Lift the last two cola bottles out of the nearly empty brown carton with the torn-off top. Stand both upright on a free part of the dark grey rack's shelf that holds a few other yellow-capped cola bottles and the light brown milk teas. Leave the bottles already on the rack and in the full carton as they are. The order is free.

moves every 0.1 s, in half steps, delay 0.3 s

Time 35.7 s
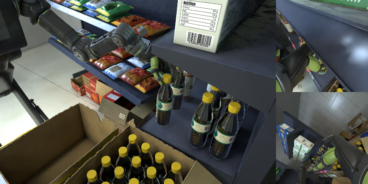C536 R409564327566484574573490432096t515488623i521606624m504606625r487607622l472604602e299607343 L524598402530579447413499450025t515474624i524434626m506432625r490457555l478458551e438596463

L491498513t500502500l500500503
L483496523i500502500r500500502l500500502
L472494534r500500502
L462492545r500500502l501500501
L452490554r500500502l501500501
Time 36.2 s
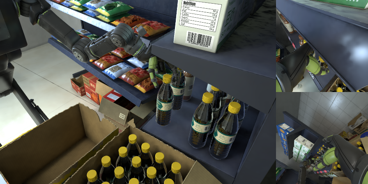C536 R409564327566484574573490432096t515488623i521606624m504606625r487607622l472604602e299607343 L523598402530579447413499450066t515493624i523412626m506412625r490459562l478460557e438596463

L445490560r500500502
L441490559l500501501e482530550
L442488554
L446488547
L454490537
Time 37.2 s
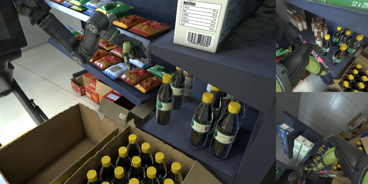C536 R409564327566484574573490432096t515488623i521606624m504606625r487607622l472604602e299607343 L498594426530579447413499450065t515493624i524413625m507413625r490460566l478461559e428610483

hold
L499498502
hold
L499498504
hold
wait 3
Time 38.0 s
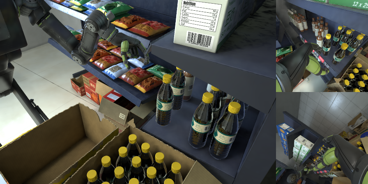C536 R409564327566484574573490432096t515488623i521606624m504606625r487607622l472604602e299607343 L498594426530579447413499450065t515493624i524413625m507413625r490460566l478461559e428610483

hold
hold
hold
hold
hold
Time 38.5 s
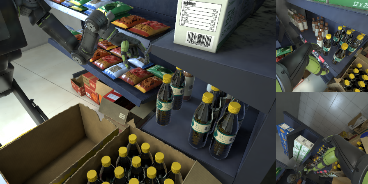C536 R409564327566484574573490432096t515488623i521606624m504606625r487607622l472604602e299607343 L498594427530579447413499450065t515493624i524413625m507413625r490460566l478461559e428610483

hold
hold
hold
hold
hold
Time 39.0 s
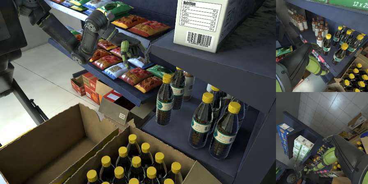C536 R409564327566484574573490432096t515488623i521606624m504606625r487607622l472604602e299607343 L498594427530579447413499450065t515493624i524413625m507413625r490460566l478461559e428610483

done
